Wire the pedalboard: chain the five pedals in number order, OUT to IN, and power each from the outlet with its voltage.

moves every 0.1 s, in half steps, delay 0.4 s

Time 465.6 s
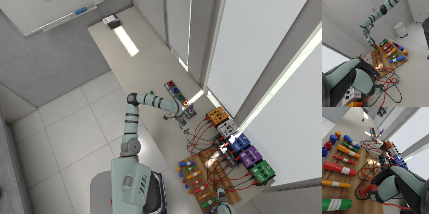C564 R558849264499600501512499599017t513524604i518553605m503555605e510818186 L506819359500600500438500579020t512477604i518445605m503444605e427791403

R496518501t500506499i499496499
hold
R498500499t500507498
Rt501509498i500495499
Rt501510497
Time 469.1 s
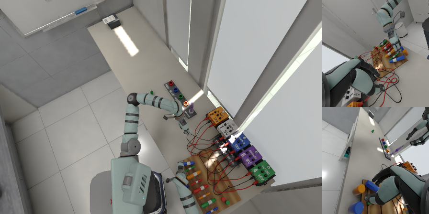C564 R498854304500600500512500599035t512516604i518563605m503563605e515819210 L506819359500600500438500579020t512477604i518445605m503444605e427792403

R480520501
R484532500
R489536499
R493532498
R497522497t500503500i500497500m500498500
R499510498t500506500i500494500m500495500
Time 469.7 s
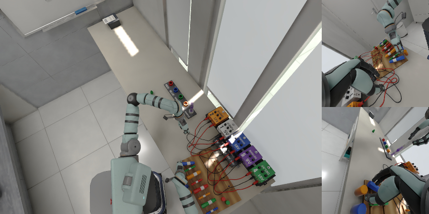C564 R497857304500600500512500599035t512516604i518563605m503563605e515821211 L506819359500600500438500579020t512477604i518445605m503444605e427792403

hold
Rt500505500i500494500m500496500
Rt500504500i500494500m500496500
Rt500504500i500494500m500496500
Rt500499500i500499500m500496500
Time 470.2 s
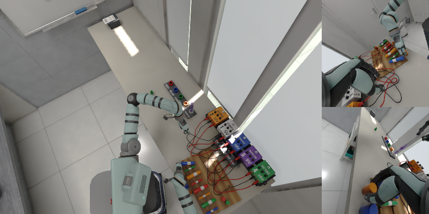C564 R495865304500600500512500599030t513518604i518561606m503561605e514827211 L506819359500600500438500579020t512477604i518445605m503444605e427792403

Rm500496500
Rm500495500
Rt501505499i500495499m500501500
Rt501511498i500492498m500500499
R498494499t501514497i500491498m500499499
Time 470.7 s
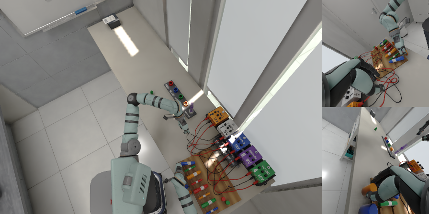C564 R495865305500600500512500599020t512522605i518555606m503555605e514827211 L506819359500600500438500579020t512477604i518445605m503444605e427792403

R498476499t500509498i500494498
R503452495i499494498
R523428485
R549418474t502508498
R581440461
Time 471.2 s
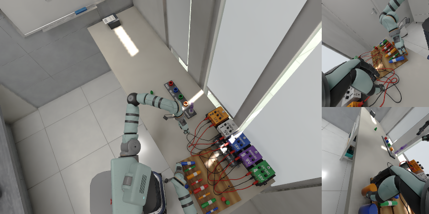C564 R495864305500600500512500599018t512523604i518553606m503554605e514827211 L506819359500600500438500579020t512477604i518445605m503444605e427792403

R603470451e492498448
R612488446t501509498i500493498e489514453
R616496445t501510498m501497499
R614498446t501511498i500492498
R614498446t501511497
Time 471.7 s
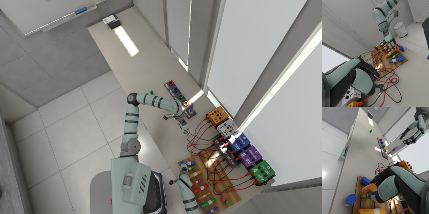C564 R506849300500600500512500599018t512523604i518553605m503554605e515815204 L506819359500600500438500579020t512477604i518445605m503444605e427791403

R615498443
R612504446
R599526452
R580548459
R546562477
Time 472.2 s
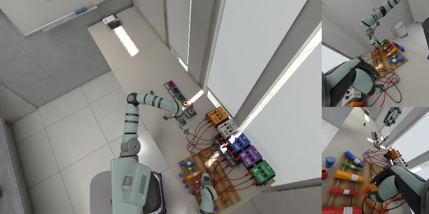C564 R538847285499600500512500599018t512523605i518553606m504554605e513818195 L506819359500600500438500579020t512477604i518445605m503444605e427791403

R516564491
R499542498
R496518499t502507498i499494498m500498499
hold
R498500499t502508498
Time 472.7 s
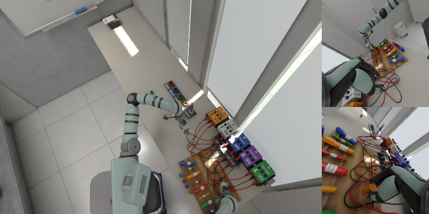C564 R563857274499600500512500599018t512523604i518553606m504554605e513823198 L506819359500600500438500579020t512477604i518445605m503444605e427791403

Rt502510498i499494498m500498499
Rt502511497i499493498
R498500499t501509498i500495498
Rt500503500i500498500m500499500
Rt500499500i500501500m500501500
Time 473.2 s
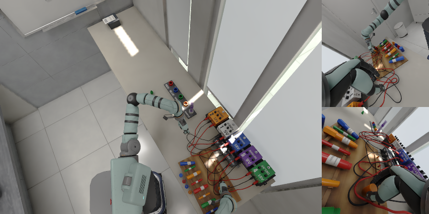C564 R563863274500600500512500599018t512522604i518553605m504554605e512826198 L506819359500600500438500579020t512477604i518445605m503444605e427791403

Rt500499500i500501500m500502500
Rt500498500i500502500m500502500
Rt500498500i500503500m500503500
R498490499t500496500i500506500m500505500
R498470499t500497500i500506500
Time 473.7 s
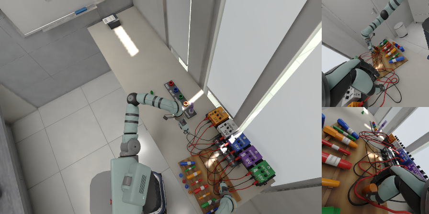C564 R563863274500600500512500599020t512521605i518554605m504554605e512826198 L506819359500600500438500579020t512477604i518445605m503444605e427791403

R490452501t500499500i500503500m500502501
R452450513t500498500i500504500m500504501
R410454527
R385470534
R375484536500500500500
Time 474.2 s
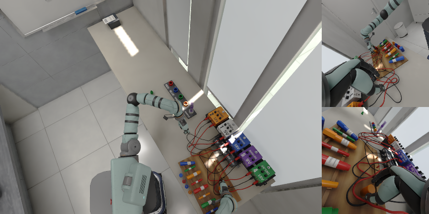C564 R563860274500600500512500599030t512517604i518560605m504560605e513825198 L506819359500600500438500579020t512477604i518445605m503444605e427791403

R373490537
R373492537
R371496537
R375498536
R396500531
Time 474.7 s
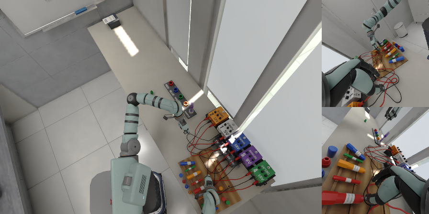C564 R536852282501600500513500599035t512516604i518563605m504563605e512821192 L506819359500600500438500579020t512477604i518445605m503444605e427791403

R423504523
R463512516
R494516510
R503510503
hold
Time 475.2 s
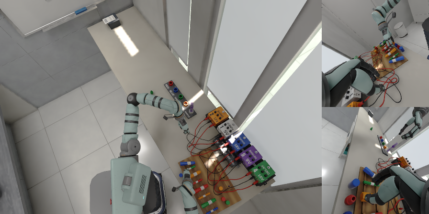C564 R506852292501600500513500599035t512516604i518563605m504563605e513818196 L506819359500600500438500579020t512477604i518445605m503444605e427791403

hold
R483504498
R472516497
R476530496
R484538496
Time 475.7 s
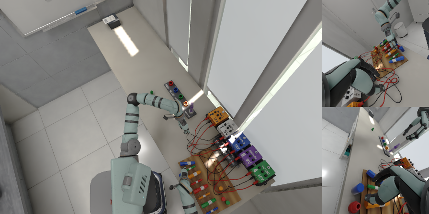C564 R504855294500600500512500599035t512516604i518563605m504563605e514820199 L506819359500600500438500579020t512477604i518445605m503444605e427791403

R491534498
R496524499t501504500i500497500m500497500
R498512499t501506500i500495500m500495500
R499502498i500495500m500495500
Rt500505500i500494500m500494500
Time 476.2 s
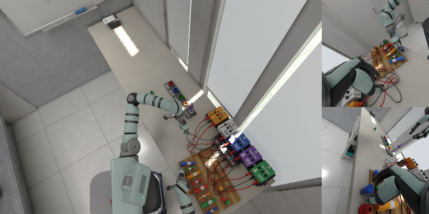C564 R499862294500600500512500599035t512516604i518563605m504563605e513824199 L506819359500600500438500579020t512477604i518445605m503444605e427791403

Rt500504500i500494500m500494500
Rt500504500i500494500m500494500
Rt500499500i500494500m500499500
Rt500502499i500498499m500498499
Rt500507498i499497498m500498498
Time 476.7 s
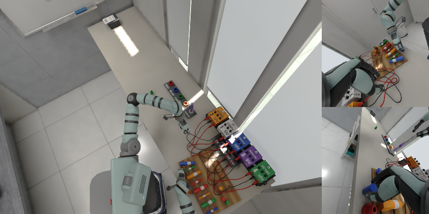C564 R499865294500600500512500599022t513522604i518557606m504557606e512827199 L506819359500600500438500579020t512477604i518445605m503444605e427791403

Rt501512497i499496498m500497498
Rt501509498i500497499m500498499
R497494497i500496499m500497499
R497478497
R501456498
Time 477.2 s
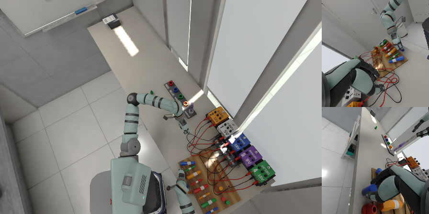C564 R499865294500600500512500599018t513522604i518553605m504554605e512827199 L506819359500600500438500579020t512477604i518445605m503444605e427791403

R520432499
R545420496
R573438494e502472493
R598464494
R610484493t500508498i500495499
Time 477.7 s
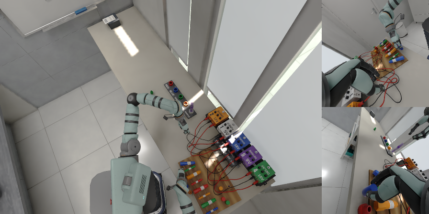C564 R500858294501600500512500599018t513523604i518553605m503555605e513824199 L506819359500600500438500579020t512477604i518445605m503444605e427791403

R614494493t500509498m500496499
R612502494t500510497i499494498
R610508493i499494498
R595530492m500495498
R577552493
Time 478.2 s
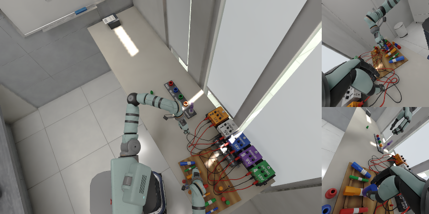C564 R524847293500600500512500599017t513524604i518553605m503555605e514816198 L506819359500600500438500579020t512477604i518445605m503444605e427791403

R545562496
R513560496
R499540498
R498518499t500507499i500496499m501496499
R496504499
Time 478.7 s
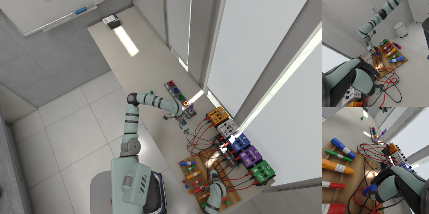C564 R550855292499600500512500599017t513524604i518552605m503554605e515821205 L506819359500600500438500579020t512477604i518445605m503444605e427791403

hold
Rm500497499
Rt500509498
Rt500507498i500497499
Rt500502500i500499500m500499500
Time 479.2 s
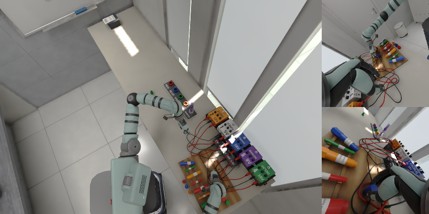C564 R551863292500600500512500599017t513523604i518552605m503554605e514827206 L506819359500600500438500579020t512477604i518445605m503444605e427791403

Rt500499500i500501500m500501500
Rt500499500i500502500
Rt500498500i500502500m500502500
Rt500498500i500503500m500503500
R499492496t500495500i500506500m500505500
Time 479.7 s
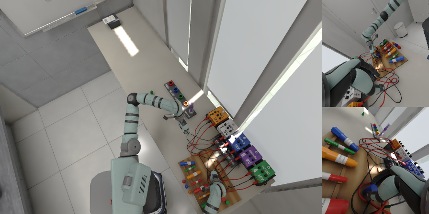C564 R551863292500600500512500599018t512523605i518552605m503555605e514827206 L506819359500600500438500579020t512477604i518445605m503444605e427791403

R499474496t500497500
R491456496t501500500i500503500m501501500
R454448492
R415454484t500501500
R392468478501500502500
R382482477
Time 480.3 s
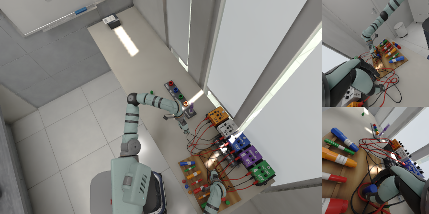C564 R551861292500600500512500599028t512518605i518558605m503560605e514826205 L506819359500600500438500579020t512477604i518445605m503444605e427791403

R379494475
R382498477
R401504479
R428512487
R464516497
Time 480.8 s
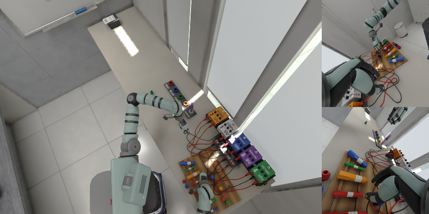C564 R529852288501600500513500599027t513519605i518559605m504559605e513820194 L506819359500600500438500579020t512477604i518445605m503444605e427791403

R495516505
R504510505
R500502500
hold
hold
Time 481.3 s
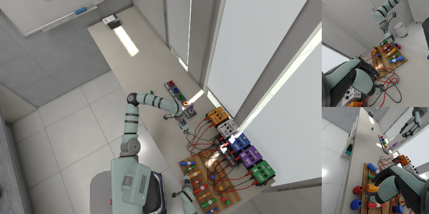C564 R507854284500600500512500599027t513519605i518559605m504559605e511820188 L506819359500600500438500579020t512477604i518445605m503444605e427791403

R485508500
R477520500
R481530499
R489536497
R495534497
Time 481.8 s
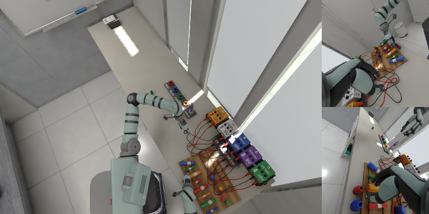C564 R508856285500600500512500599027t513519605i518559605m504559605e511821189 L506819359500600500438500579020t512477604i518445605m503444605e427791403

R497524497t500503500i500498500m500497500
R498510499t500505500i500496500m500495500
R498500499502500499500t500505500m500495500
Rt500505500i500496500m500495500
R498498499500500500500t500504500i500496500m500495500
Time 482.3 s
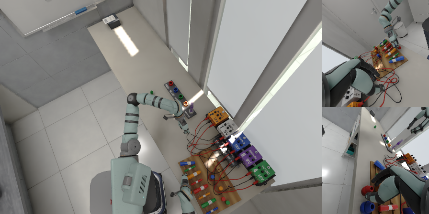C564 R504865285500600500512500599027t513519605i518559605m504559605e510827189 L506819359500600500438500579020t512477604i518445605m503444605e427791403

Rt500505500i500496500m500495500
R499496498t500505500i500496500m500495500
Rt500500499i500496500m499500500
Rt500499499i500496500
Rt500505499i499499500m500498499
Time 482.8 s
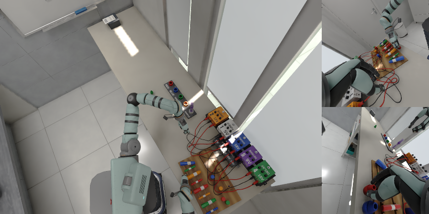C564 R504866285500600500512500599015t513526605i518554605m504552605e509829189 L506819359500600500438500579020t512477604i518445605m503444605e427791403

Rt501510498i499498499m500496499
R498494499t500508499i500500499
R498480499t500507498i500497499
R502460499t500507498i500496498m501496498
R518434505
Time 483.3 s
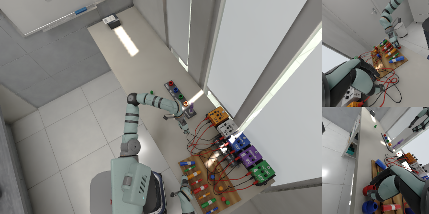C564 R504866285500600500512500599011t513526604i518550605m503550606e509828189 L506819359500600500438500579020t512477604i518445605m503444605e427791403

R540422510e512456515
R569440518
R590466525t500508498m500495498
R599486527t500509497i500495499
R599502527t500510497
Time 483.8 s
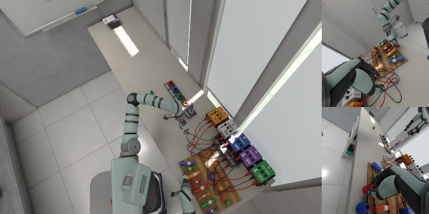C564 R506858286500600500512500599008t513529604i518550605m503550606e511822190 L506819359500600500438500579020t512477604i518445605m503444605e427791403

R590528525i499494499m500494498
R577552522
R547562512
R515558502
R499538496
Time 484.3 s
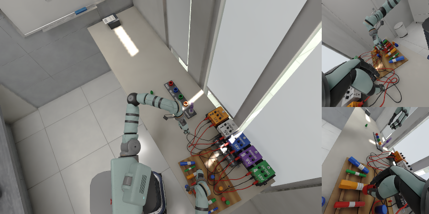C564 R530850293499600500512500599008t513530604i518550605m503550606e514819199 L506819359500600500438500579020t512477604i518445605m503444605e427791403

R497518497t499507498i500497498m501496498
hold
R498504499t499508497i500496498
Rt499510497
Rt499511496i500495498m500496498
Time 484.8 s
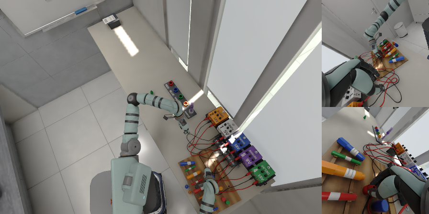C564 R541864296499600500512500599007t513529604i517550605m503549606e514827205 L506819359500600500438500579020t512477604i518445605m503444605e427791403

R499498498i500495499
hold
Rt499510497m501495498
hold
R498496499
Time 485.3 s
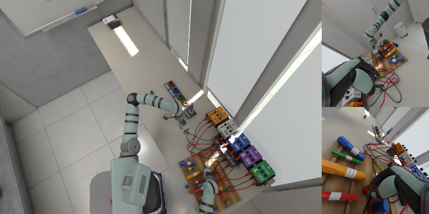C564 R541864296500600500512500599008t513529604i518549604m503549605e513828205 L506819359500600500438500579020t512477604i518445605m503444605e427791403

hold
hold
hold
R499498496
R497502497t500505499i500498499m500497499
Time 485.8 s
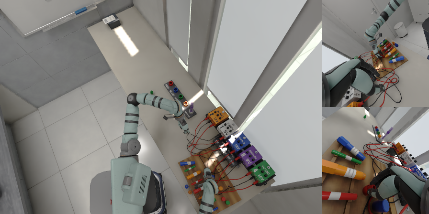C564 R541864296500600500512500599008t513529604i518549605m503550605e514827205 L506819359500600500438500579020t512477604i518445605m503444605e427791403

R497504497t500499500i500501500m500501500
hold
Rt500499499i500502500m500503500
Rt500498500i500502500m500503500
R499496498t500497500i500504500m500504500
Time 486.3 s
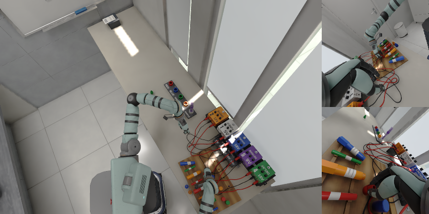C564 R541864296500600500512500599008t513529604i518549605m503550605e513828205 L506819359500600500438500579020t512477604i518445605m503444605e427791403

R499478498t499494500i500507500m500505500
R495460495t499496500i499504500m500503500
R472448481t500495500i499505500m500505500
R449444464m500503500
R430458451i500502500
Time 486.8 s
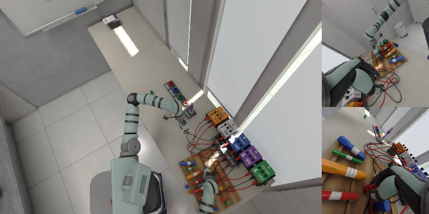C564 R541865296500600500512500599014t513526604i519553605m503553605e513828205 L506819359500600500438500579020t512477604i518445605m503444605e427791403

R420476441
R415488438
R416496442
R430506451
R449510464
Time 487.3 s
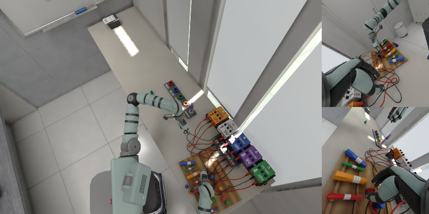C564 R531853289500600500512500599026t513520604i518559605m503559605e513821196 L506819359500600500438500579020t512477604i518445605m503444605e427791403

R477514485
R499516502
R504512505
hold
R498498499499500498500
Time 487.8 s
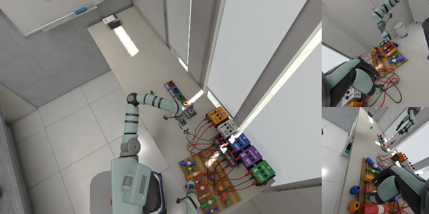C564 R512853276500600501513499599027t513520604i518559605m503559605e507819180 L506819359500600500438500579020t512477604i518445605m503444605e427791403

R497496497
R495498497
R487506499
R477516500
R479528500
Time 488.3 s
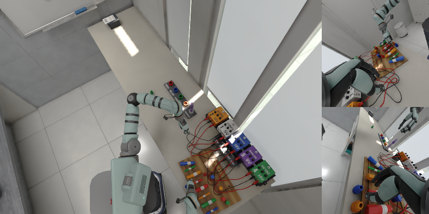C564 R513856276500600500512500599027t513520604i518559605m503559605e507821180 L506819359500600500438500579020t512477604i518445605m503444605e427791403

R487538499
R494534500
R498524499t500503500i500498500m500498500
R498510499t500505500i500496500m500495500
Rt500505500
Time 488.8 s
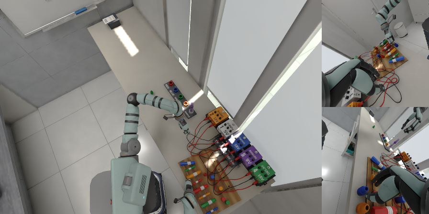C564 R509860276500600500512500599027t513520604i518559605m503559605e507824180 L506819359500600500438500579020t512477604i518445605m503444605e427791403

Rt500504500i500496500m500495500
R499498498t500504500i500496500m500495500
Rt500504500i500496500m500495500
Rt500504500i500496500m500495500
Rt500504500i500496500m500495500
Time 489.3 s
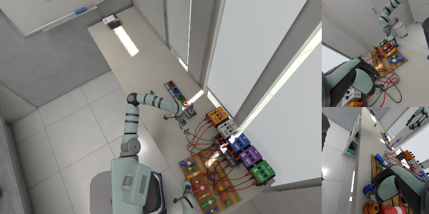C564 R509866277500600500512500599019t513524604i518556605m503555605e506828180 L506819359500600500438500579020t512477604i518445605m503444605e427791403

Rt500501500i499500500m500499500
Rt500506498i500498499m500499499
Rt501510496i500495498m500498498
Rt501511496i500494498
Rt500510497i499493498m500496498
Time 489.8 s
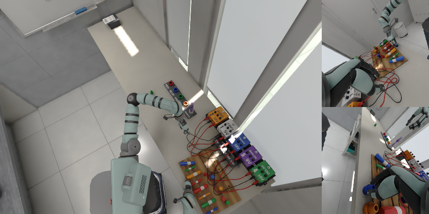C564 R509866277500600500512500599010t513527605i518551605m503549606e506828180 L506819359500600500438500579020t512477604i518445605m503444605e427791403

R498486499t499506499i499495499m501497499
R498468499
R507446509
R523422525t500507498
R544426546
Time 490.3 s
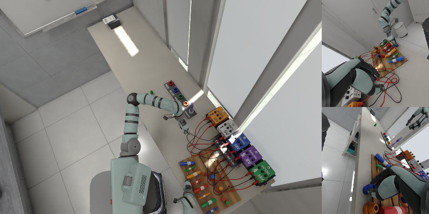C564 R509866277500600500512500599008t514529604i518551605m503549605e506828180 L506819359500600500438500579020t512477604i518445605m503444605e427791403

R562454566
R573480575t501508497i500495498m500496498
R576494579t501509497i500494498
R573514577t501510497m500495498
R567540571
